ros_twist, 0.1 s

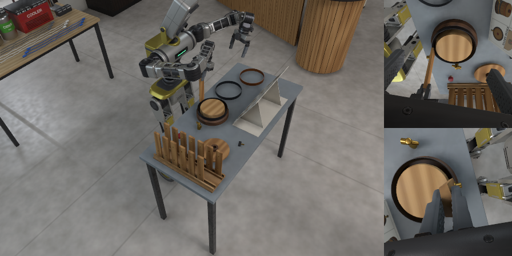R 230 33 269, -5 -34 -94, -100 4 3, 11. L 336 263 382, -11 -33 -94, 95 -31 0, 110. Base. Camera 1235 -1187 1499, -46 51 -73, 78 63 -6

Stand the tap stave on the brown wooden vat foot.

right_twist: {linear: {x: 0.009, y: 0.005, z: -0.042}, angular: {x: 0.00, y: 0.00, z: 0.00}}
right_gripper: {position: 0.000}
left_twist: {linear: {x: 0.000, y: 0.000, z: 0.000}, angular: {x: 0.00, y: 0.00, z: 0.00}}
left_gripper: {position: 0.110}
cmd_vel: {linear: {x: 0.000, y: 0.000}, angular: {z: 0.00}}
